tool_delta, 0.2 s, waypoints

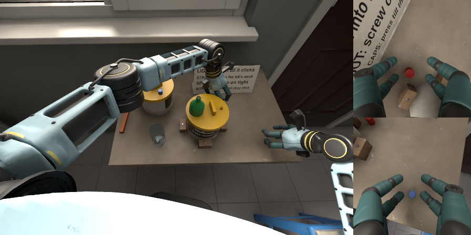R 350 525 250, -18 82 55, 95 0 31, 31, tips 19 -23 131, 19 24 131, -19 23 131, -19 -24 131. L 174 525 427, 31 95 -5, 49 -20 -85, 52, tips 19 34 131, 19 -34 131, -19 -34 131, -19 34 131. Base. Camera 580, 0 85 52, 100 0 0

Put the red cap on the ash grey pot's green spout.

R500500500500500500501t500500500i500500500m500500500r500500500 L499499502500500500499t500500500i500501500m500500500r500500500 B500500500
